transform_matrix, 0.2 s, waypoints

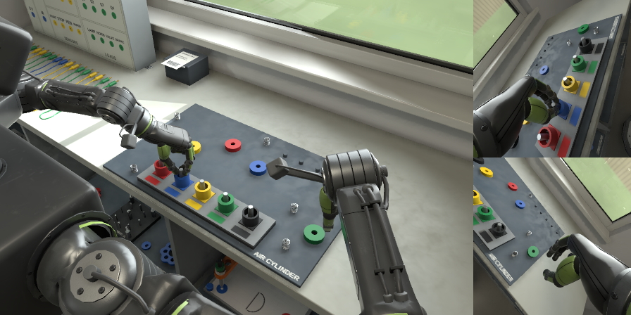R 409 -321 158, -1 0 -100, 94 34 -2, 27, tips 15 26 124, 24 68 125, 6 68 125, -10 41 66, -21 39 60. L 407 68 69, 1 -3 -100, -77 64 -3, 1, tips 15 -38 124, 24 -57 125, 6 -51 125, -10 -43 56, -22 -42 52. Base. Camera -62 -485 709, 59 48 -65, 61 -79 -2
right matrix: -0.345 0.939 -0.015 0.409 0.939 0.345 -0.005 -0.321 0.001 -0.015 -1.000 0.158; gripper: 0.027; thumb: 0.015 0.026 0.124; index: 0.024 0.068 0.125; middle: 0.006 0.068 0.125; ring: -0.010 0.041 0.066; little: -0.021 0.039 0.060
left matrix: -0.639 -0.769 0.013 0.407 -0.769 0.639 -0.034 0.068 0.017 -0.032 -0.999 0.069; gripper: 0.001; thumb: 0.015 -0.038 0.124; index: 0.024 -0.057 0.125; middle: 0.006 -0.051 0.125; ring: -0.010 -0.043 0.056; little: -0.022 -0.042 0.052
base: 0.000 0.000 0.000

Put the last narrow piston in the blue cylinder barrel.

right matrix: -0.345 0.939 -0.015 0.409 0.939 0.345 -0.005 -0.321 0.000 -0.015 -1.000 0.158; index: 0.025 0.068 0.125
left matrix: -0.640 -0.768 0.013 0.407 -0.768 0.639 -0.033 0.068 0.017 -0.031 -0.999 0.069; gripper: 0.000; thumb: 0.016 -0.038 0.124; index: 0.024 -0.056 0.125; middle: 0.007 -0.051 0.125; ring: -0.010 -0.042 0.057; little: -0.021 -0.041 0.052
